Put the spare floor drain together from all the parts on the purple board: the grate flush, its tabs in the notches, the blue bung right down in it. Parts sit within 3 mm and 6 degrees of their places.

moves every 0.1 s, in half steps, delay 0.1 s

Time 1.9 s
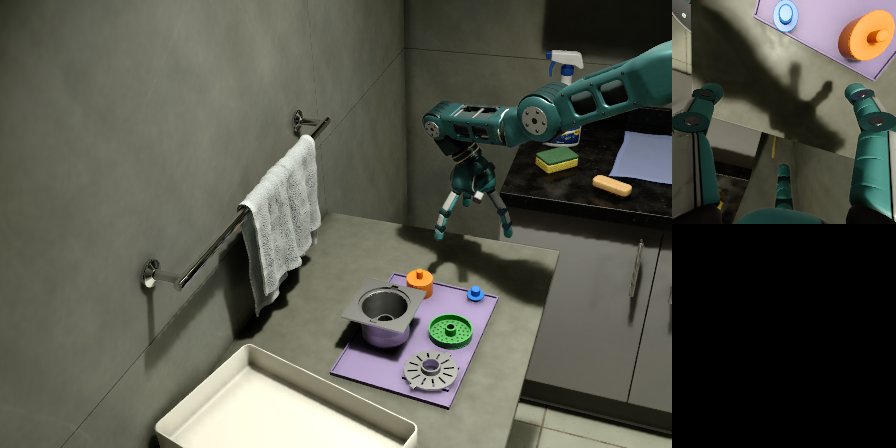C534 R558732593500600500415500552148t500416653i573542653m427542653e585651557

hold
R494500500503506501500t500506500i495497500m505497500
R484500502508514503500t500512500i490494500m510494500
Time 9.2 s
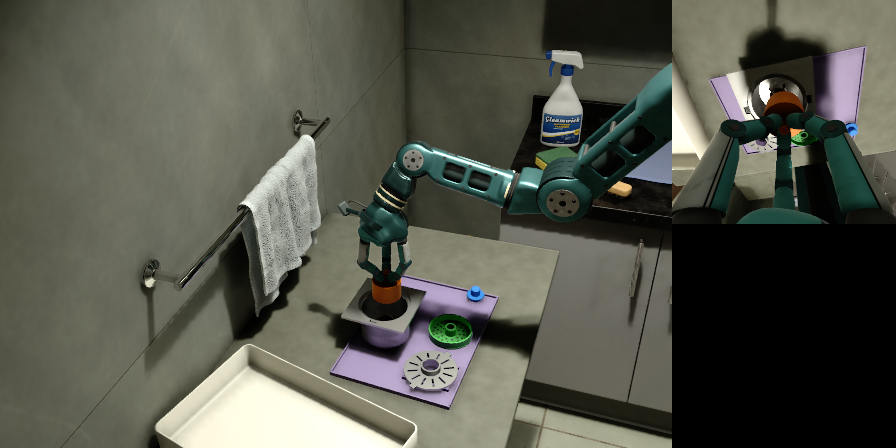C534 R508724540501600500592499540008t500489652i511506652m489506652e586671524

hold
hold
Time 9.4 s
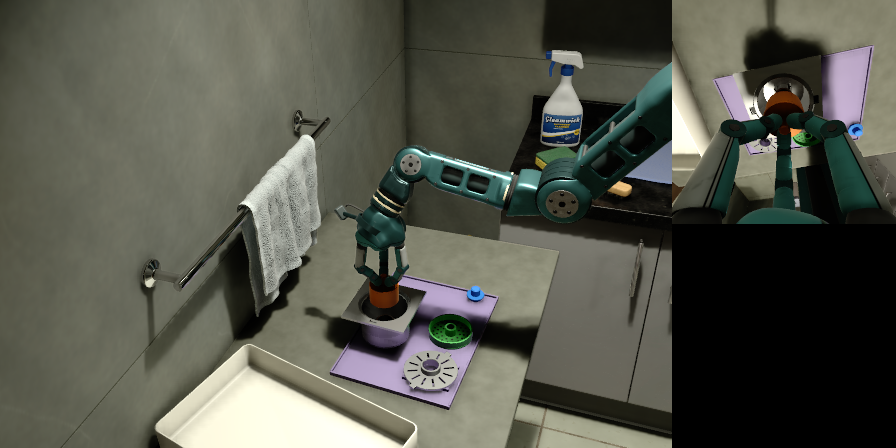C534 R507724538500600500592500540008t500489652i511506652m489506652e585671523

hold
hold
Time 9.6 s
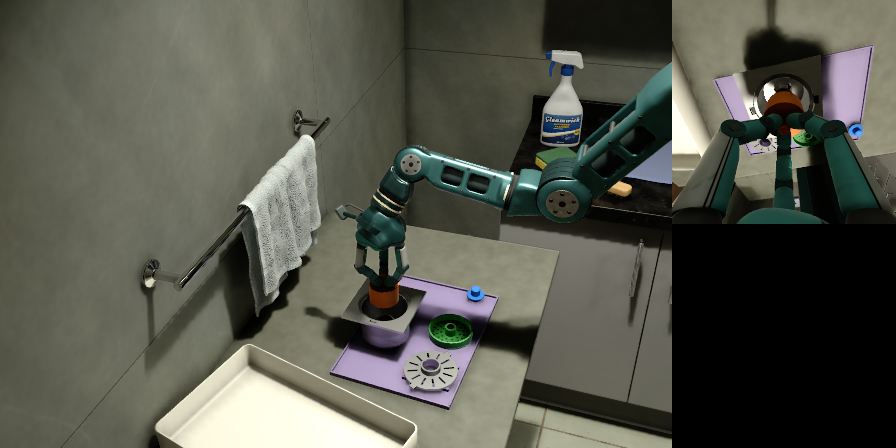C534 R507724538500600500592500540008t500489652i511506652m489506652e585671523

R500512500
R500528500
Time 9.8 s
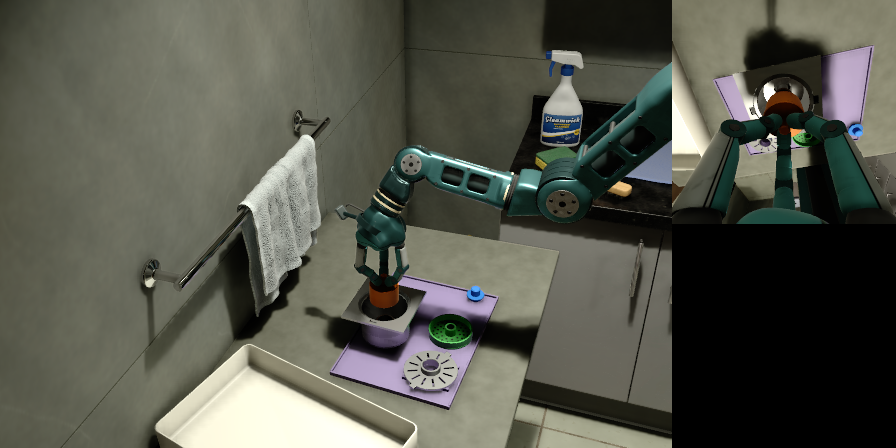C534 R507724538500600500592500540008t500489652i511506652m489506652e585671523

R500542500
R500552500
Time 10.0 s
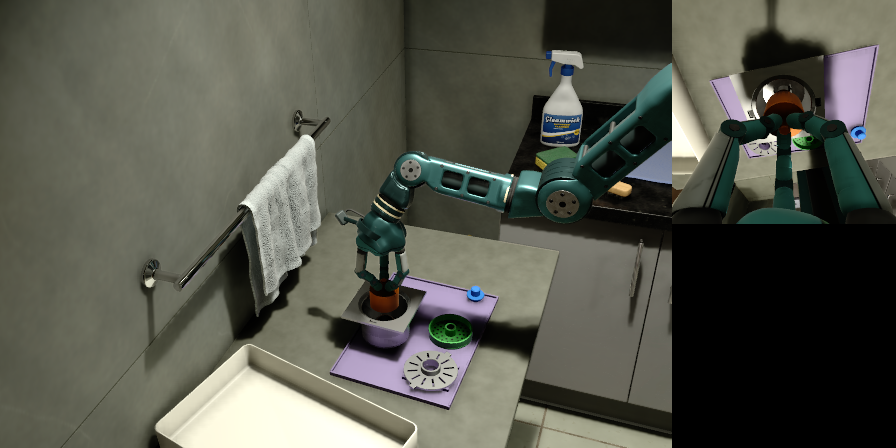C534 R507727538500600500592500540008t500489652i511506652m489506652e585671523

R500556500
R500554500
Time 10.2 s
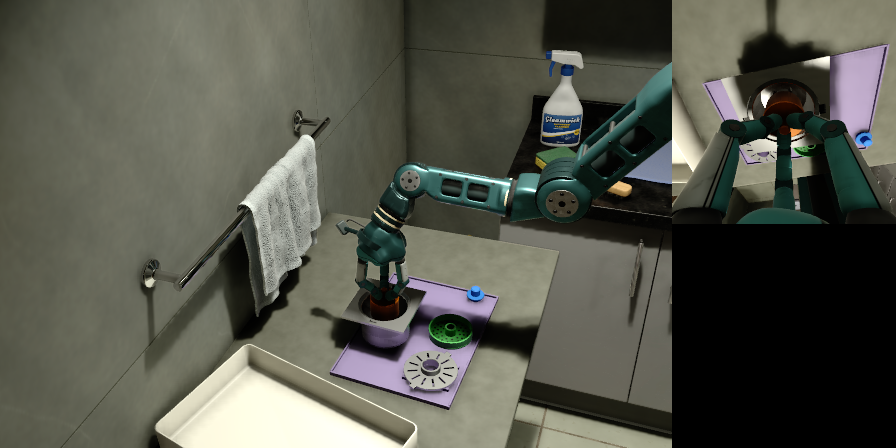C534 R507735538500600500592500540008t500489652i511506652m489506652e585671523

R500544500
R500536500
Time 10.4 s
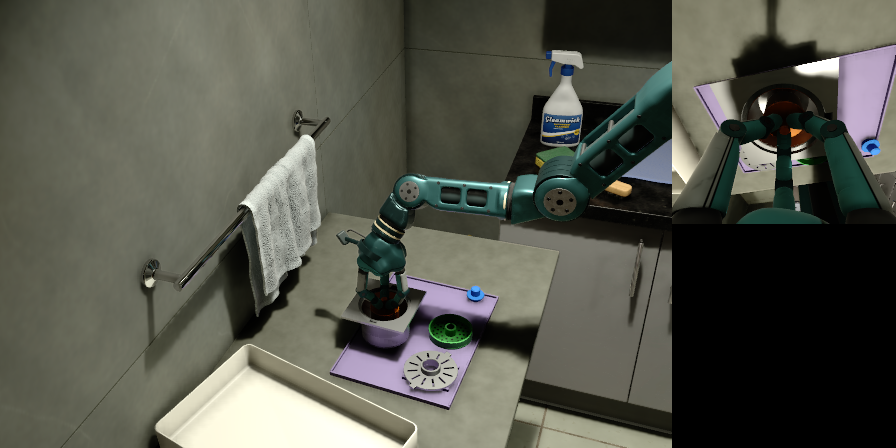C534 R507740538500600500592500540008t500489652i511506652m489506652e584670523

R500526500
R500516500
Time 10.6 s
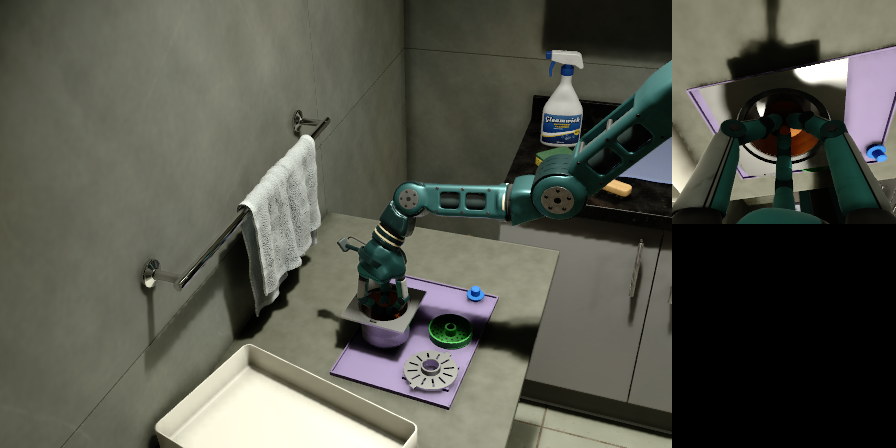C534 R507744538500600500592500540008t500489652i511506652m489506652e583669523

R500506500
hold
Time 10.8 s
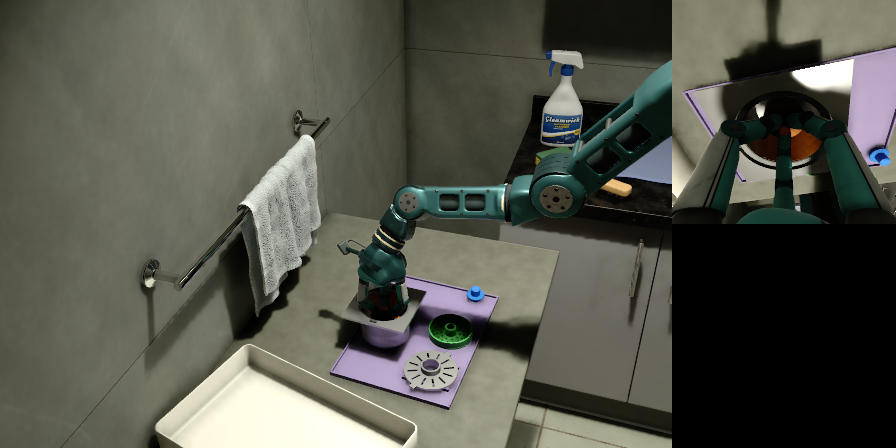C534 R507745538500600500592500540008t500489652i511506652m489506652e583669524

R502502499
hold
hold
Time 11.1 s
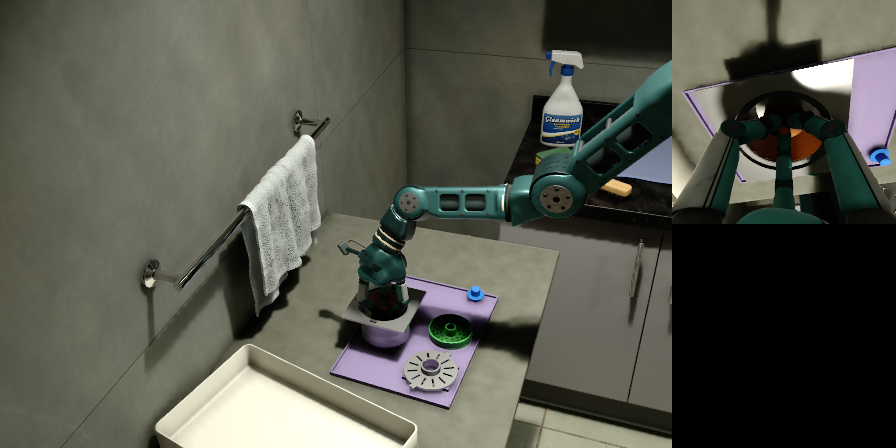C534 R507745538500600500592500540008t500489652i511506652m489506652e583669524

hold
R500500500t500509496i488493493m512493493
Rt500499500i499500500m501500500
Ri501500500m499500500
Rt500499500i501501500m499501500
Rt500499499i501501499m499501499
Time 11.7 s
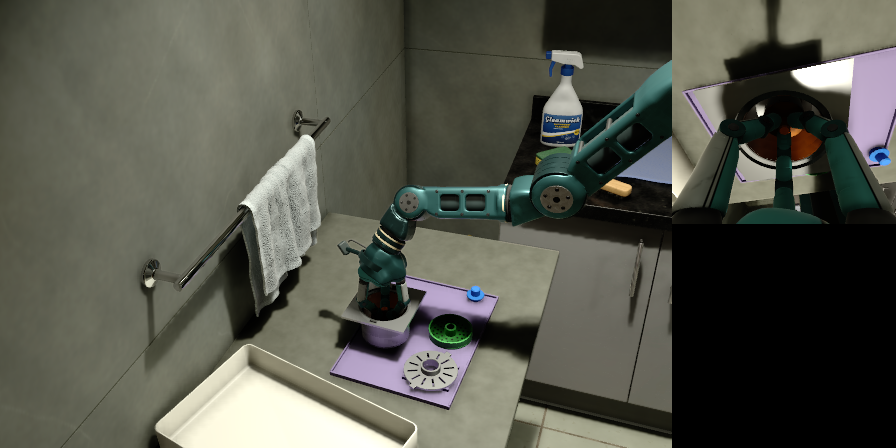C534 R507745538500600500592500540011t500487652i512507653m488507653e583669524

Rt500498499i501501499m499501499
R500496500
R500480500t500499500
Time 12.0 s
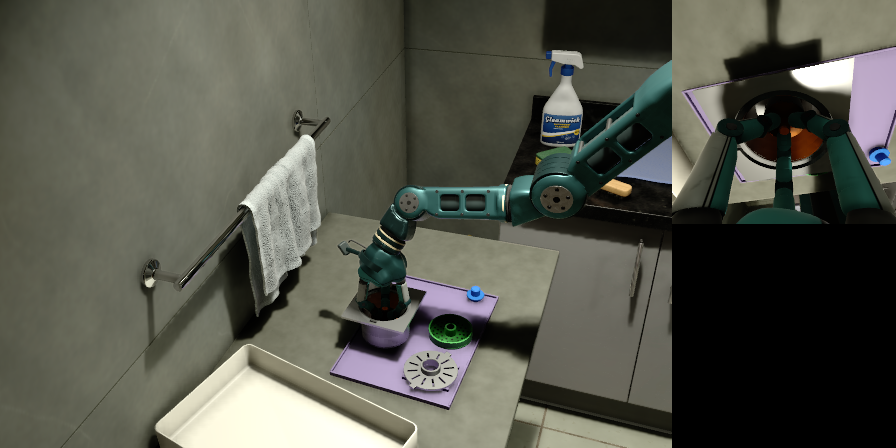C534 R507745538500600500592500540013t500486652i513508652m487508652e583669524

R502462499t500497501i503502501m497502501
R520446497t500492501i507504501m493504501
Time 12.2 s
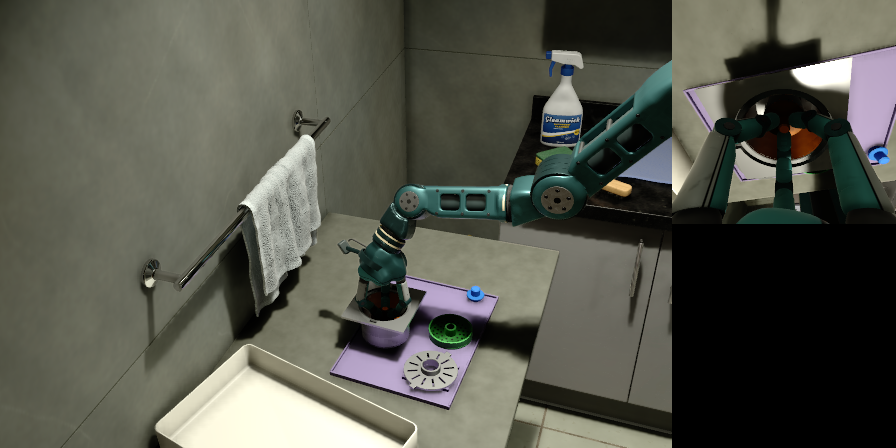C534 R507743538500600500592500540015t500485651i514508652m486508652e584669523

R545442496t500492501
R572460492
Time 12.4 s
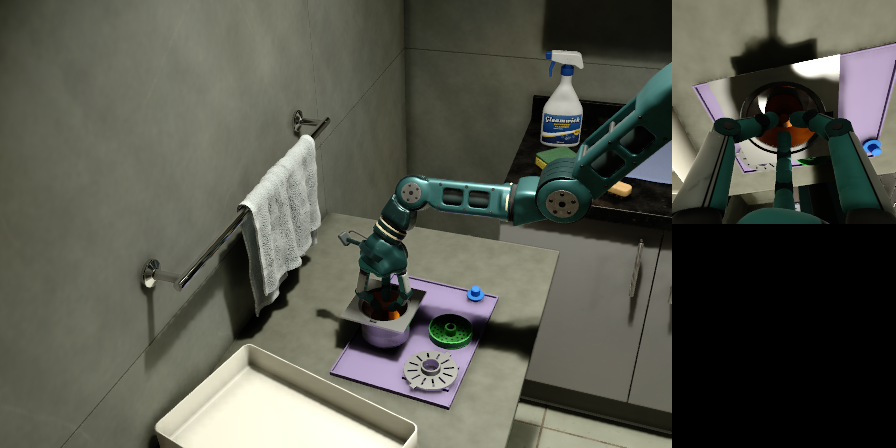C534 R508739538500600500592500540017t500483652i515508652m485509652e587672522

R592486488
R598510488t500499500
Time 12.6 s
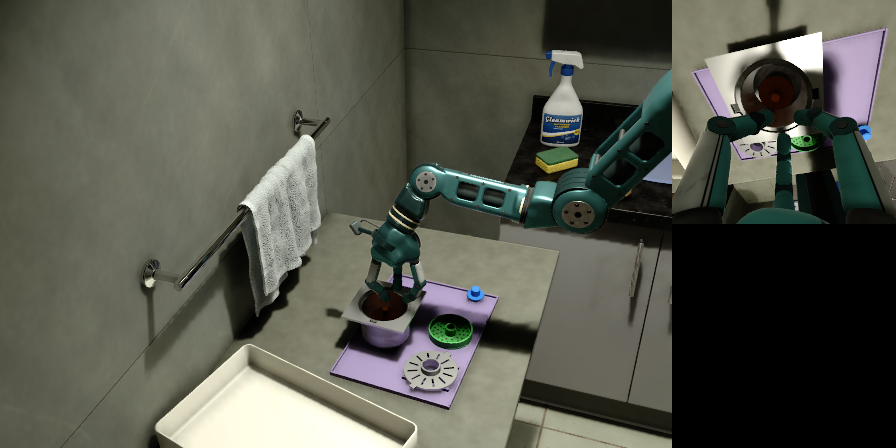C534 R516733537499600500592500540029t500477652i520511653m480511653e594676520

R595528490
R576548490
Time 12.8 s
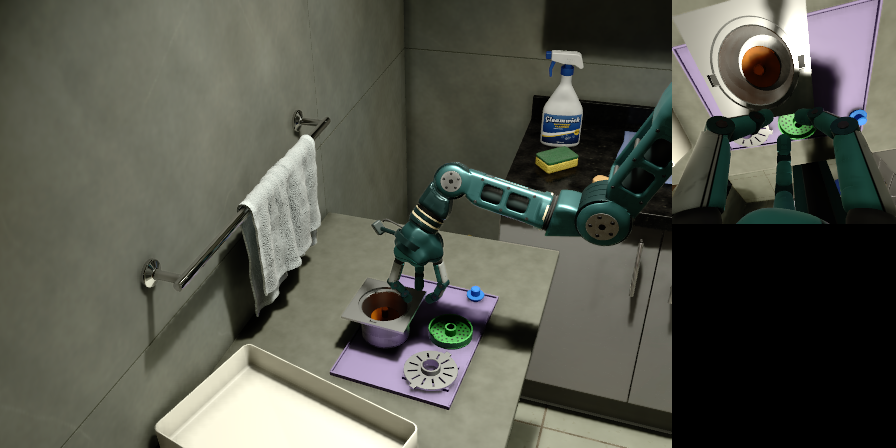C534 R527733536499600500592500540031t500476653i520512653m480512653e604681517

R553562493
R528558496
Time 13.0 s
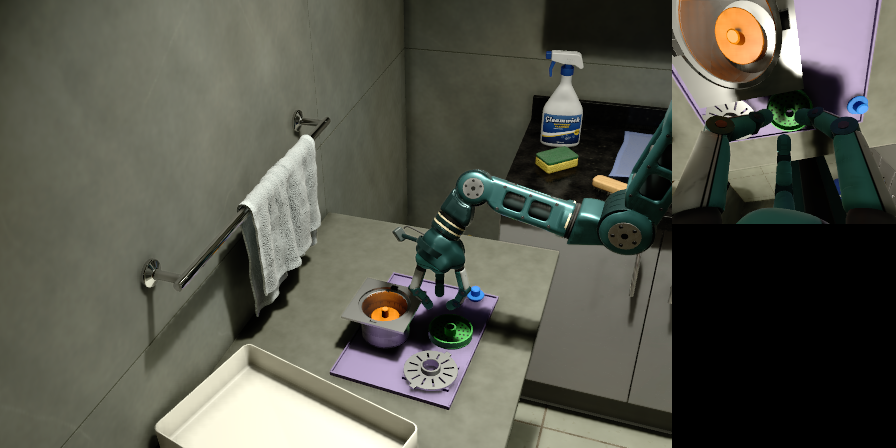C534 R536738535499600500592500540031t500476652i520512653m480512653e612684515

R511546500
R503524501
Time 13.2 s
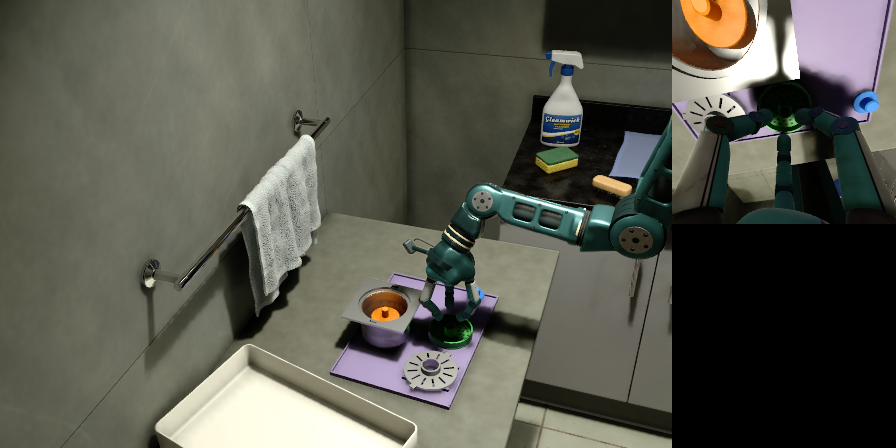C534 R539743534500600500592500540031t500476652i520512653m479512653e615685513

hold
R500500500
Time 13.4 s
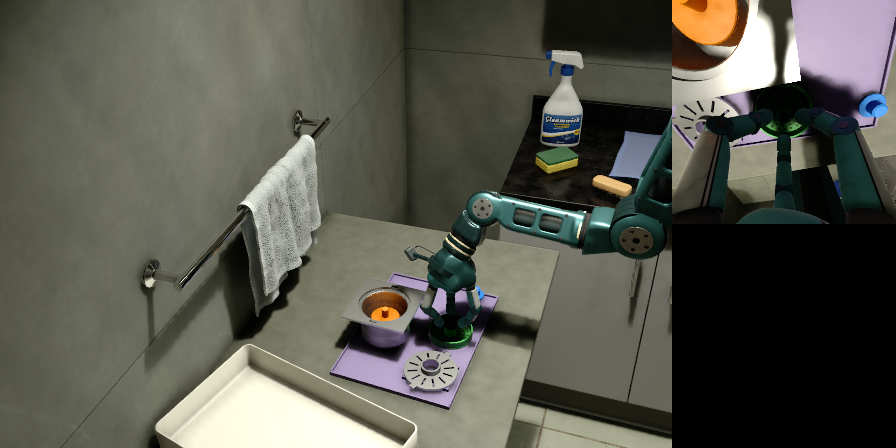C534 R540748534500600500592500540031t500476652i520512653m479512653e615685513

hold
R500502500
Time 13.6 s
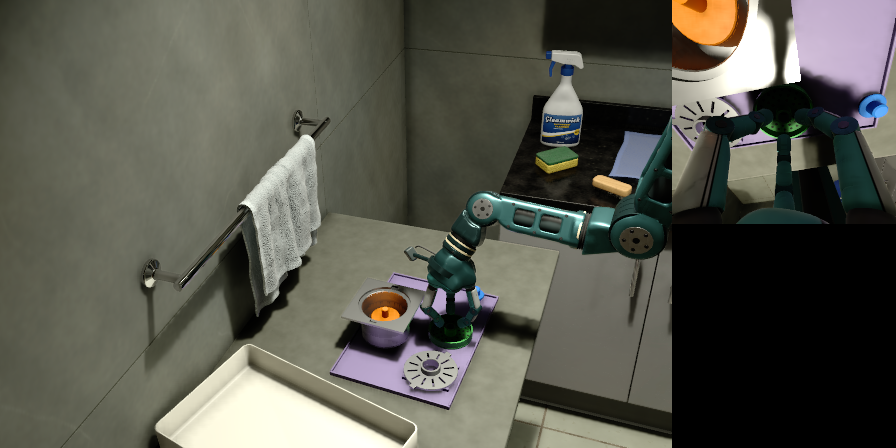C534 R540748534500600500592500540031t500476652i520512653m479512653e615685513

R500510500
R499520498
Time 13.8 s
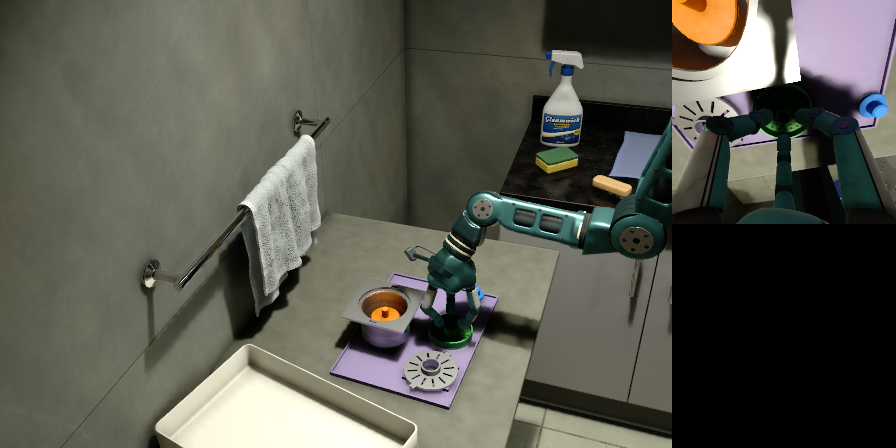C534 R540748534500600500592500540031t500476652i520512653m479512653e615685513

R497524499
R500522500
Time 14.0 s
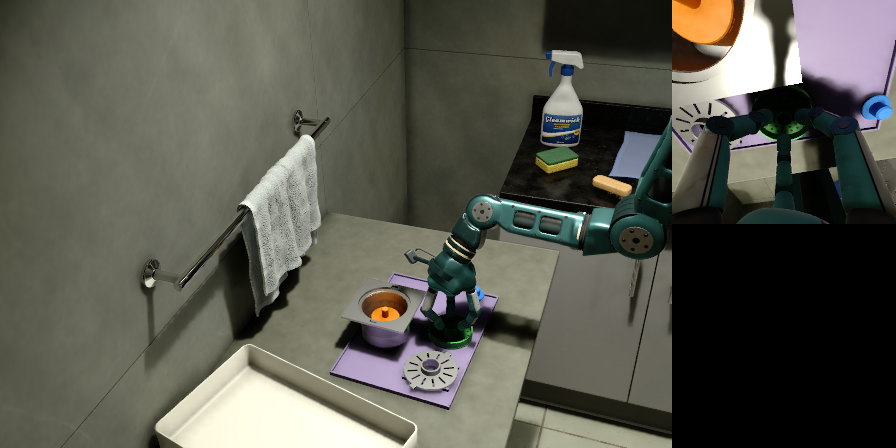C534 R540750534500600500592500540031t500476652i520512653m479512653e615685513

R500516500
R500512500t500503500i497498500m503498500
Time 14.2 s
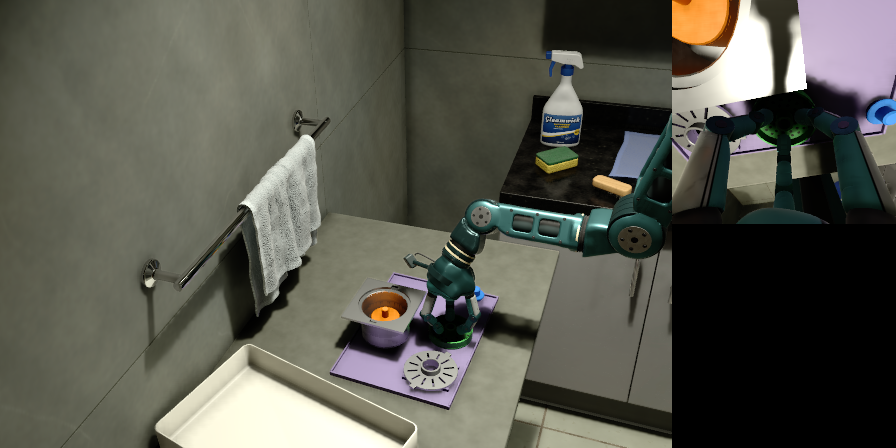C534 R540753534500600500592500540031t500476652i520512653m479512653e615684514

R500508500t500505500i495497500m505497500
Rt500505500
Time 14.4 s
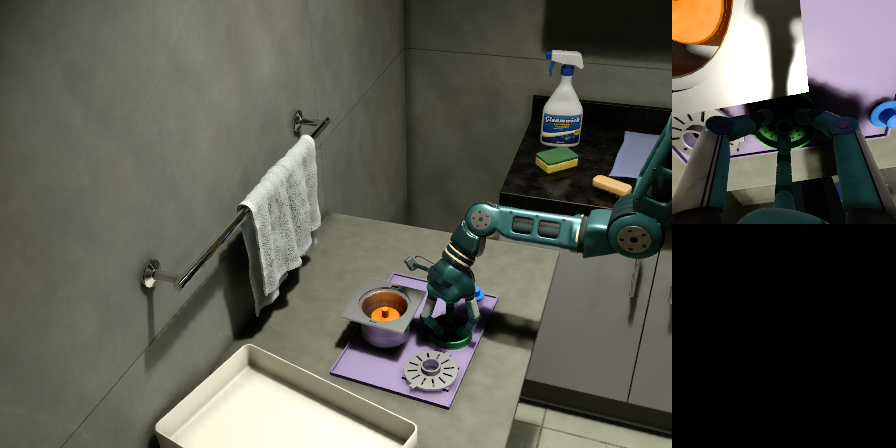C534 R540754534500600500592500540031t500476652i520512653m480512653e614684514

R500502500t500505500i495497500m505497500
Rt500505500i495497500m505497500
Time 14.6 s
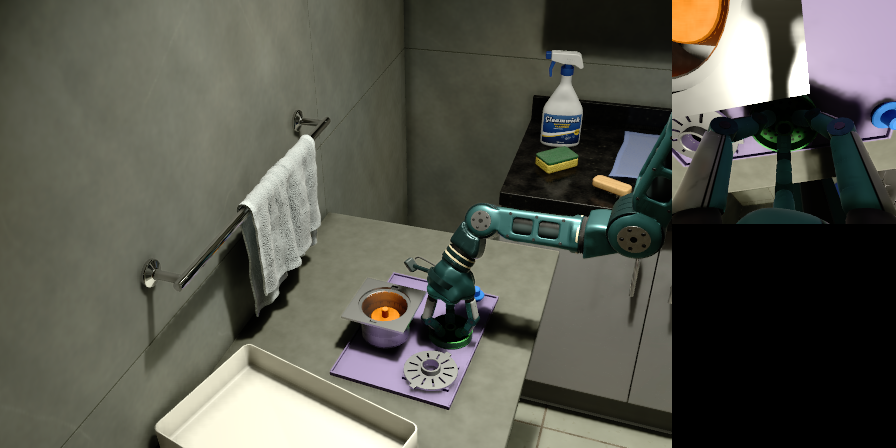C534 R540755534500600500592500540022t500480652i517510653m483510653e614684514

Rt500505500i499500500m501500500
Rt500503498i495497497m505497497
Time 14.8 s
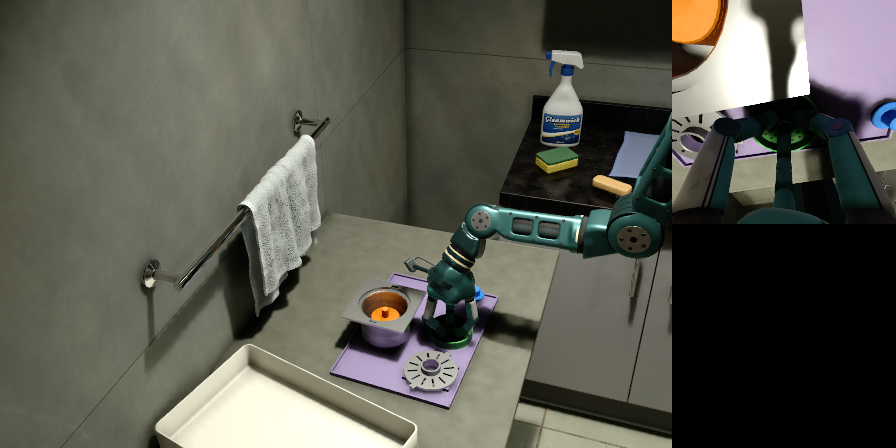C534 R540755534500600500592500540020t500482653i516509653m484509653e614684514

Rt500508495i487493492m513492492
Rt500514492i480489488m520488488
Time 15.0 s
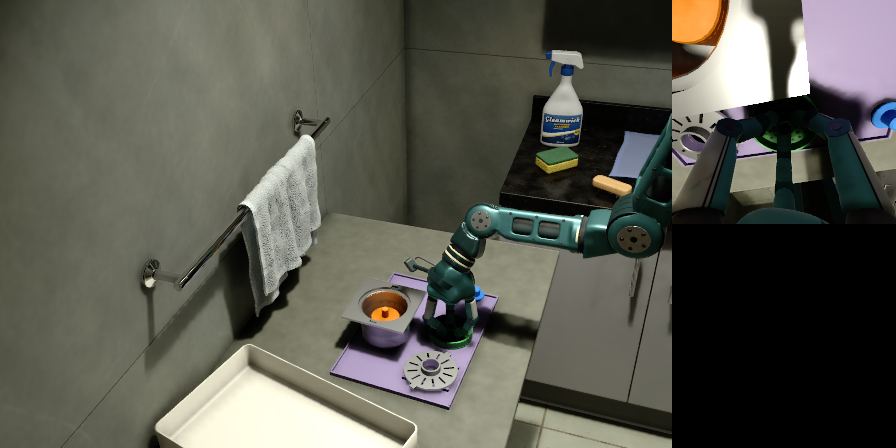C534 R540755534500600500592500540018t500483653i515509653m485509653e614684514

Rt500516492i479488487m522488487
Rt500515493
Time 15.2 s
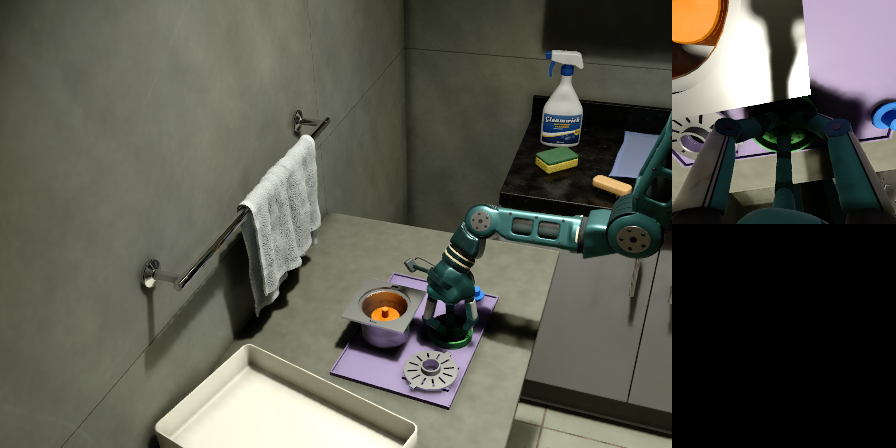C534 R540755534500600500592500540016t500484652i514508652m485509652e614684514

R500496500i480489488
R500482500t500514493
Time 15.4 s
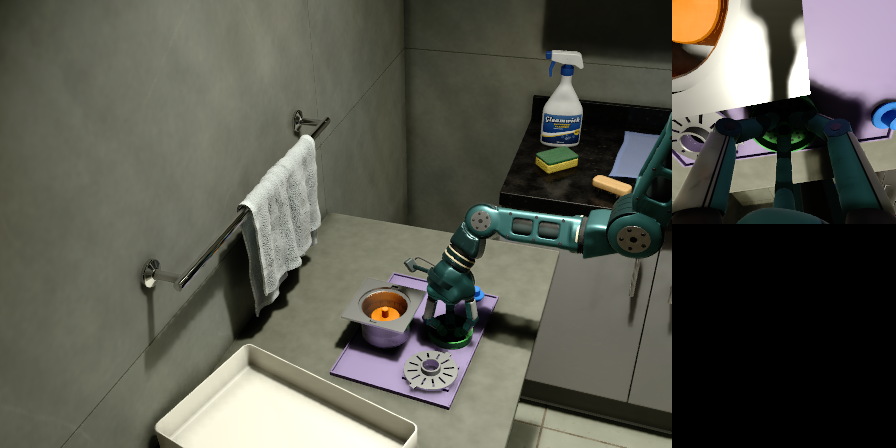C534 R540755534500600500592500540016t500485652i514508652m485509652e614684514

R500464500
R500442500
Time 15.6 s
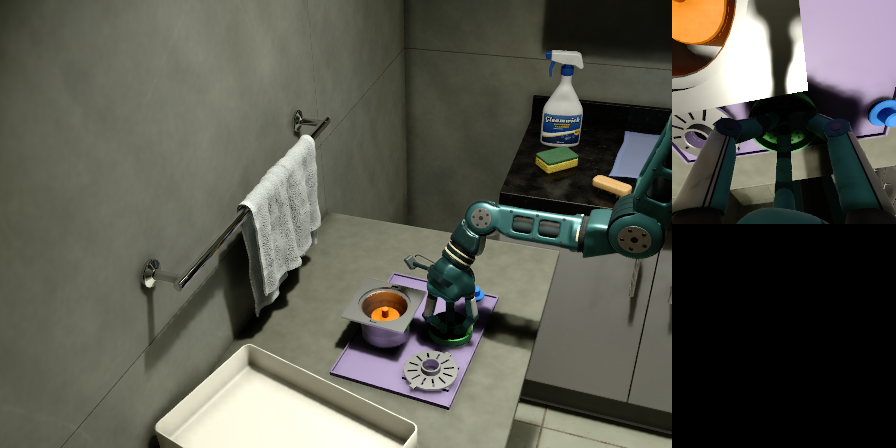C534 R540752534500600500592500540016t500485652i514508652m485509652e615684514

R498422501
R484414502
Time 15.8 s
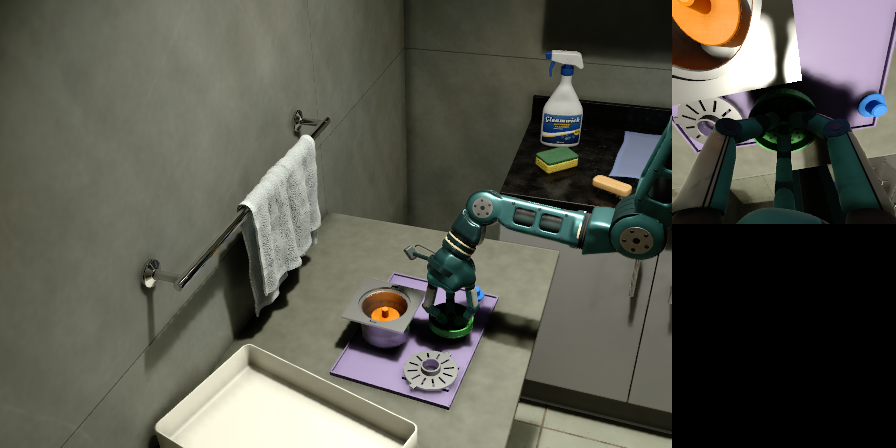C534 R540745534500600500592500540016t500485652i514508652m485509652e615685513

R467416504
R443432507
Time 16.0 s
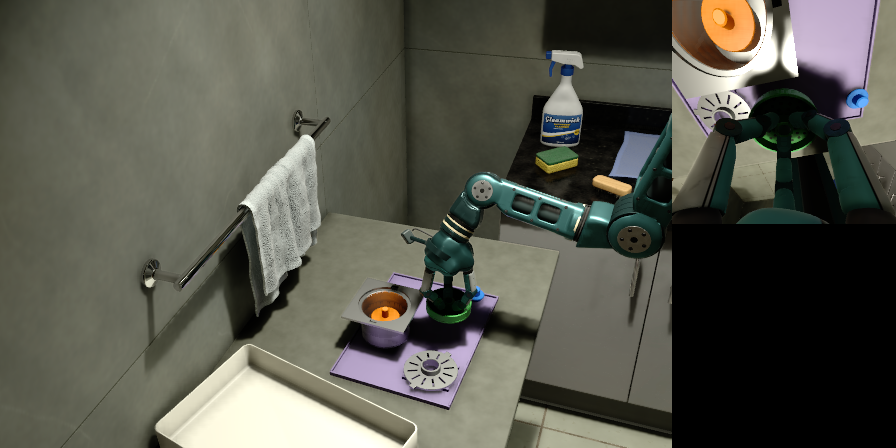C534 R537735535500600500592500540016t500485652i514508652m485509652e614684514

R423452510
R410470511
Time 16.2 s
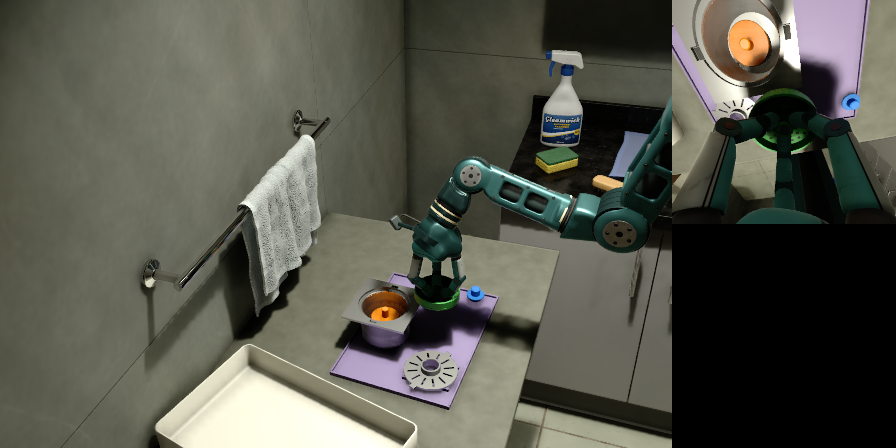C534 R530729535500600500592500540016t500485652i514508652m485509652e609683516

R408488512
R416506511
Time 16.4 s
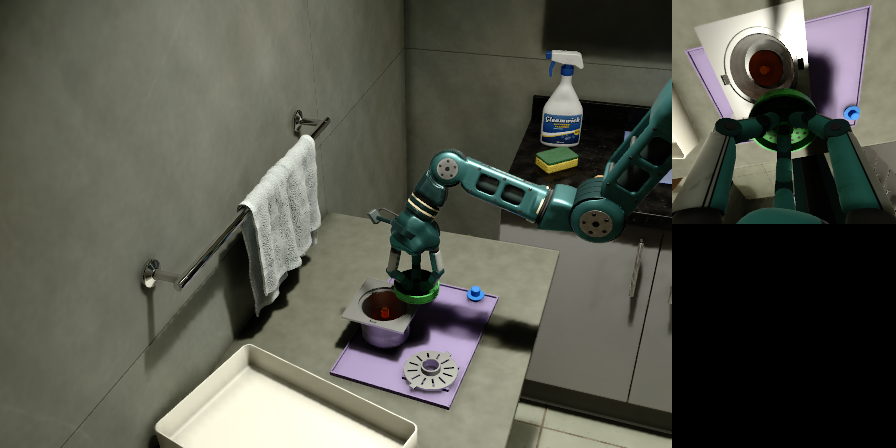C534 R523726536500600500592500540016t500485652i514508652m485509652e599679519

R429522510
R455532506i480490489m522488487
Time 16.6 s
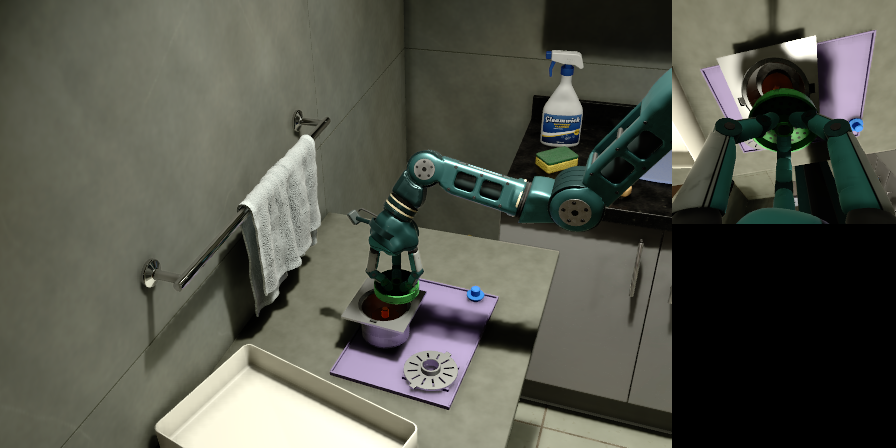C534 R511727538501600500592499540016t500485652i514508652m485509652e591674521

R482532503i480490489
R496520500i480490489
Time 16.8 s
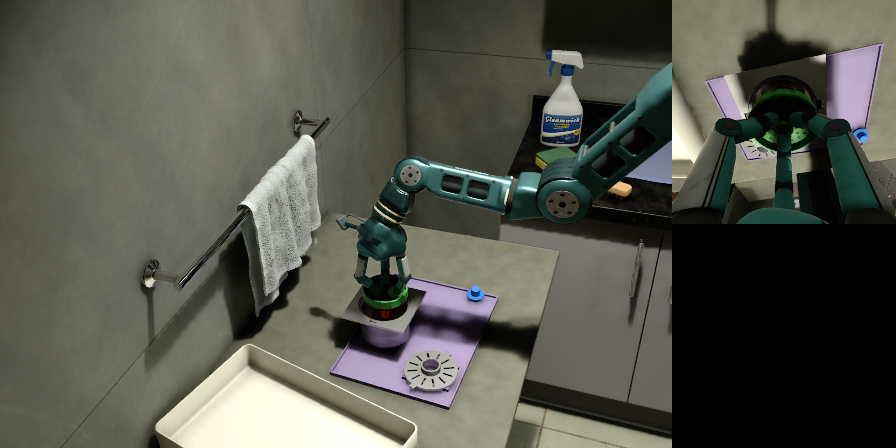C534 R507731538501600500592499540016t500485652i514508652m485509652e585671523

R498506501i480490488
Ri480490488
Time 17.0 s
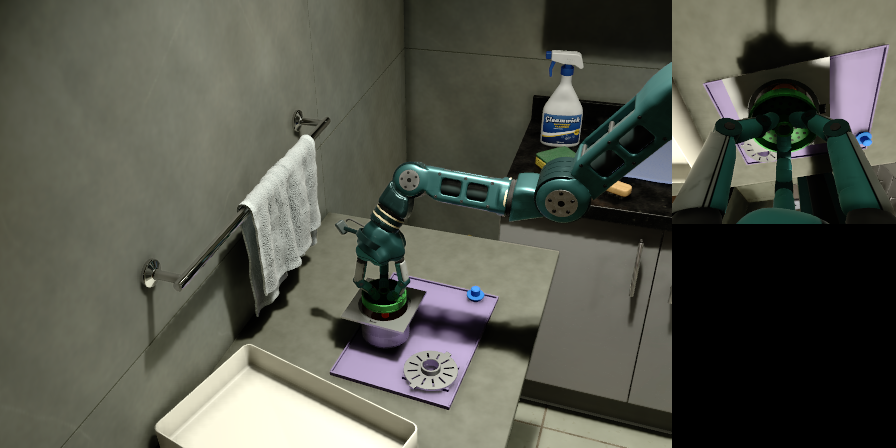C534 R507733538500600500592500540016t500485652i514508652m485509652e585670523

Ri480490488
Ri480490488
R500506500501500497500i480490488
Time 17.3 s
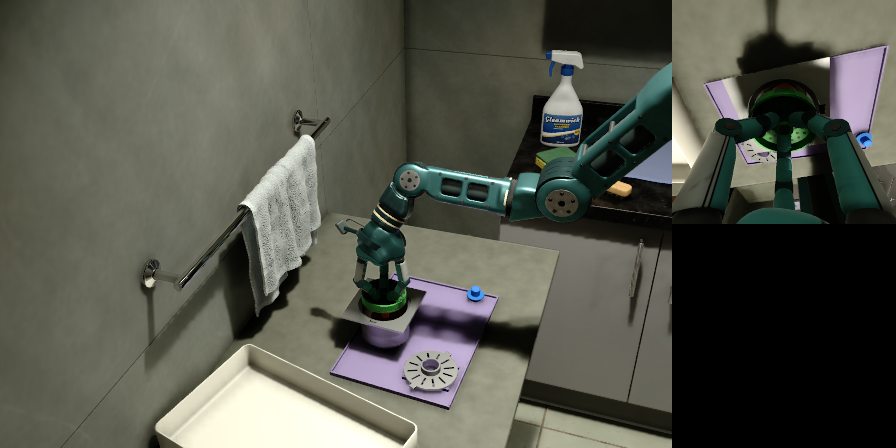C534 R507733538500600500592500540016t500485652i514508652m485509652e585670523

R500512500i480490488
R500514500501500497500i480490488m522488486
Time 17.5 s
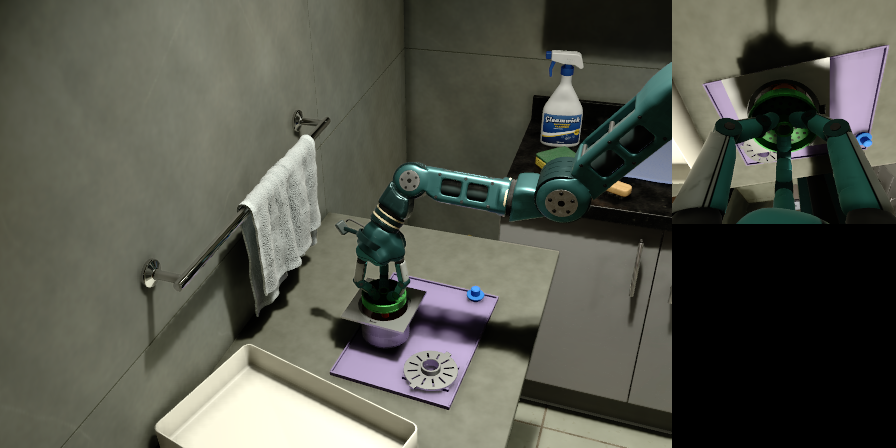C534 R507733539500600500592500540016t500485652i514508652m485509652e585670523

R500516500i480491488
R500516500i480491488
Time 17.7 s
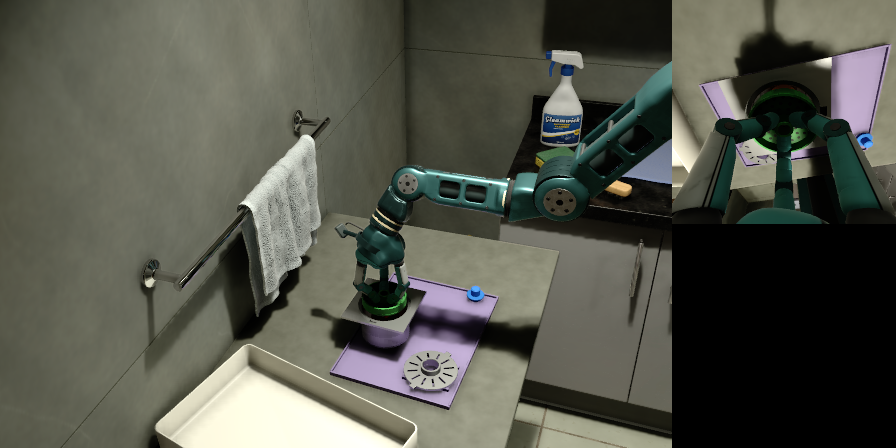C534 R507735539502600501592498540016t500485652i514508652m485509652e584670523

R500518500i480491488
R500522500i480491488m522488487
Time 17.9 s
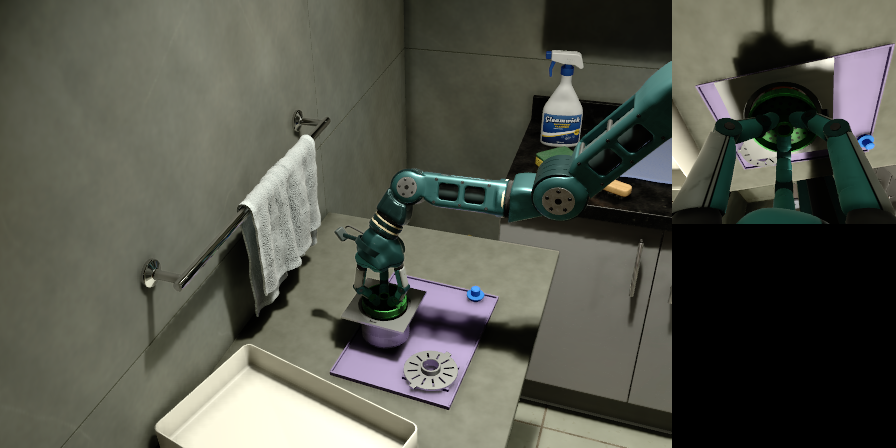C534 R507737539502600501592498540016t500485652i514508652m485509652e583669523

R500522500i480491488
R500520500i480491488
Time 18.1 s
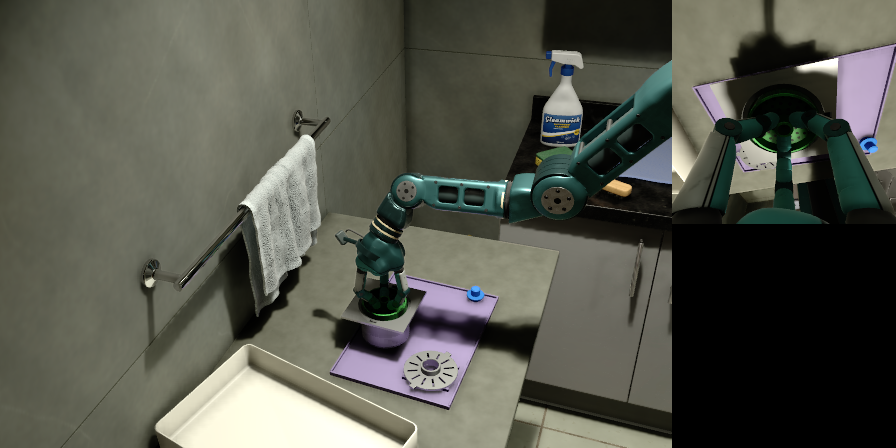C534 R507739539502600501592498540016t500485652i514508652m485509652e583669523

R500520500i480491488
R502516499i480491488
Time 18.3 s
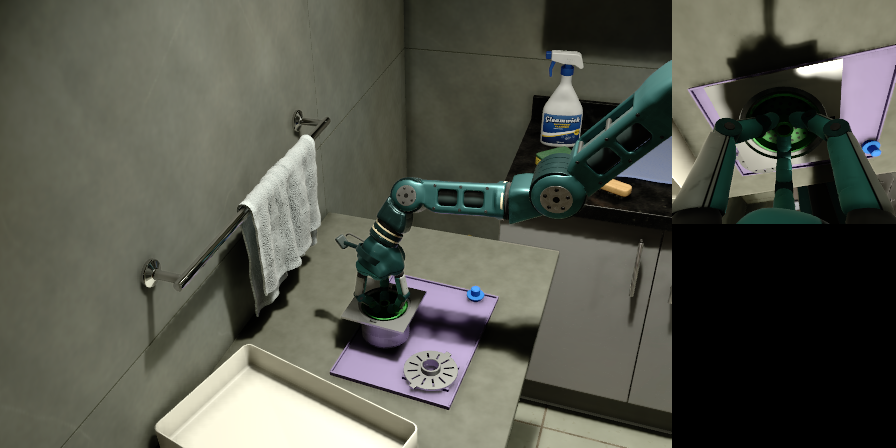C534 R507741539502600501592498540016t500485652i514508652m485509652e583669523

R500510500i480491488
Ri480491488
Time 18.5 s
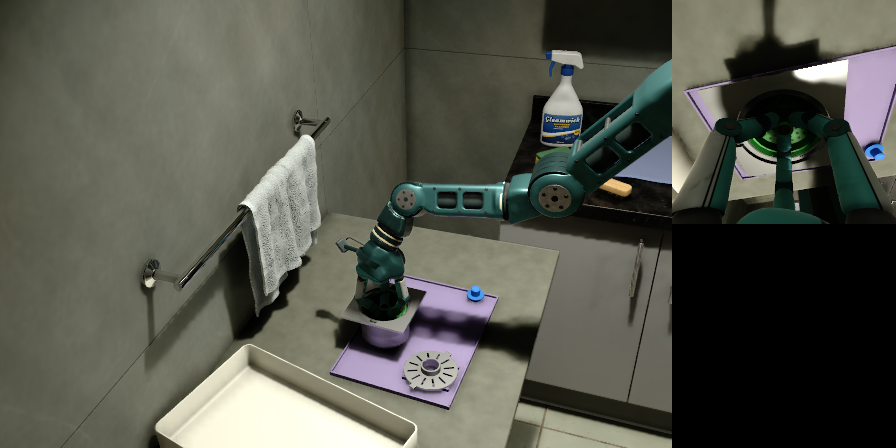C534 R507743538502600501592498540016t500485652i514508652m485509652e582668523

Ri480491489
Ri479491489
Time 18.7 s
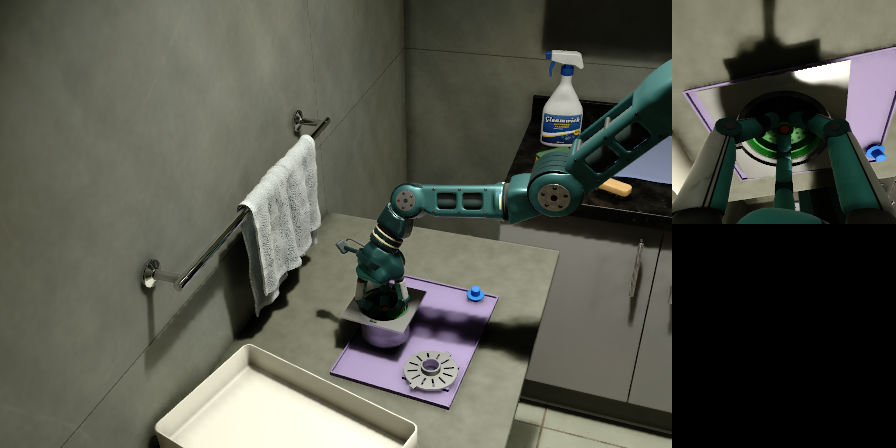C534 R507744539502600501592498540016t500484652i514508652m485509653e582668524

Ri479491488
Rt500511495i484493492m517491491
Rt500504498i494498497m506497497
Rt500499500i501500500m499500500
Rt500499500
Rt500498500i501501500m499501500
Rt500498500i502501500m498501500
hold
R500496500
